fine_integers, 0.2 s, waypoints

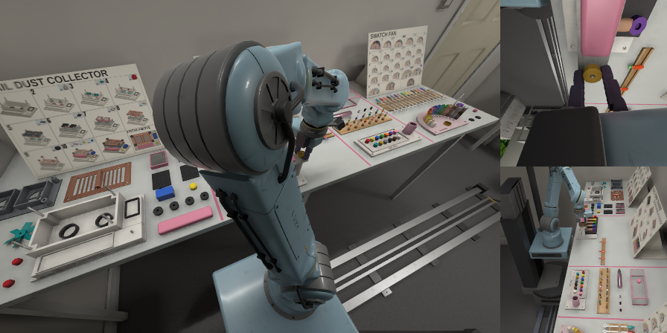R 312 -147 112, -1 0 -100, 97 24 0, 24. Base. Camera 13 155 502, 61 -26 -75, -38 -92 0
31187,-14741,11172,-19366,-24661,19,2392,0,0,0

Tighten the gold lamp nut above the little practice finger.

31130,-14812,10974,-19321,-24616,85,1436,11,-1,-1
